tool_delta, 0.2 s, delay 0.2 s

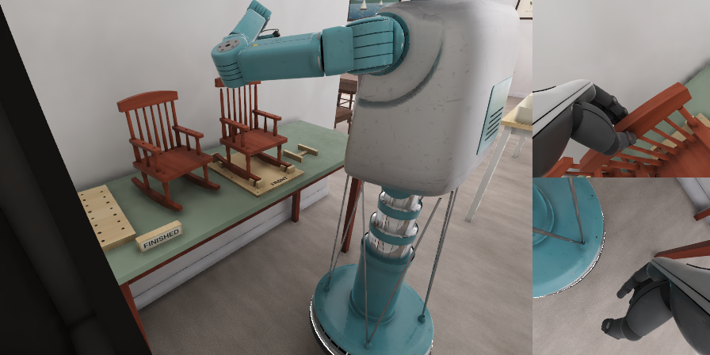R 613 802 969, 50 75 -45, -55 67 50, 24, tips 15 19 124, 16 74 126, 6 43 74. L -99 187 1076, -5 100 -2, 70 3 -72, 10, tips 15 -33 124, 23 -58 125, 7 -58 125. Base. Camera 1260, 0 49 87, 100 0 0

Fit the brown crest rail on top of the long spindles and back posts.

R500500500500500500501t500500501i500500500m500500501 L500501504500500500490t503473489i497516493m498512494 B500500500
